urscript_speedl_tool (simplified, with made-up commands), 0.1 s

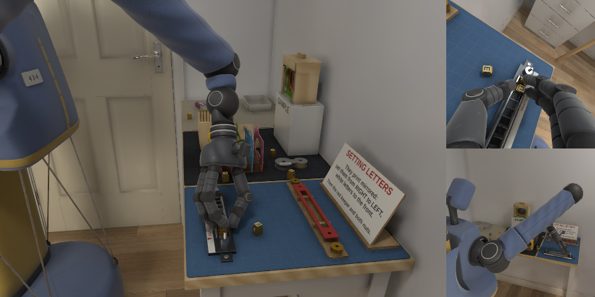R 5 438 600, 2 82 -58, -84 -30 -45, 15, tips 0 -21 176, 15 14 175, -15 21 179. Base. Camera 481, 0 41 91, 100 0 0

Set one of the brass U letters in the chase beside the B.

speedl(in_tool([0.052, 0.034, -0.079, 0.00, 0.00, 0.00]), a=5)
rq_move(222)
set_thumb([0.000, -0.023, 0.001])
set_index([0.000, 0.045, 0.002])
set_middle([0.000, 0.013, -0.009])
set_base([0.000, 0.000, 0.00])
